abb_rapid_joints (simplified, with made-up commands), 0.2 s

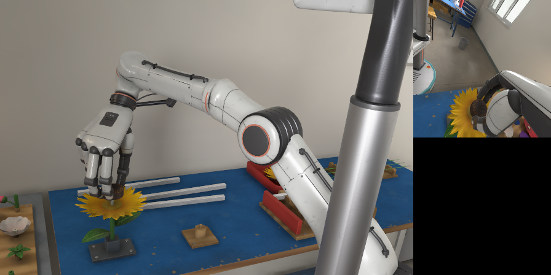R joints -48 44 45 -99 -129 120, 391 538 189, 1 0 -100, -93 36 -1, 45, tips 22 31 176, 34 97 178, 9 98 178, -14 60 80, -31 59 72. Torso joints 337. Base. Camera -491 361 659, 94 -4 -35, -2 -100 8
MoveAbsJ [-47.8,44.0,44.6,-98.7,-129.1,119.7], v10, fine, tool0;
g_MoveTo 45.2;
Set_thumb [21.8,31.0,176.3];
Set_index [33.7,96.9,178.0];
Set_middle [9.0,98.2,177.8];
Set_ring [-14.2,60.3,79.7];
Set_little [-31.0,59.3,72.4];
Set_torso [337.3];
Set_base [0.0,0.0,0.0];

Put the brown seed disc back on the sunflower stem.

MoveAbsJ [-47.6,43.6,46.6,-100.1,-127.2,117.5], v50, fine, tool0;
g_MoveTo 30.4;
Set_thumb [23.4,55.6,170.6];
Set_index [32.6,85.4,175.5];
Set_middle [8.2,87.0,173.6];
Set_ring [-14.4,60.6,79.3];
Set_little [-30.4,59.3,72.3];
Set_base [0.2,0.0,0.0];
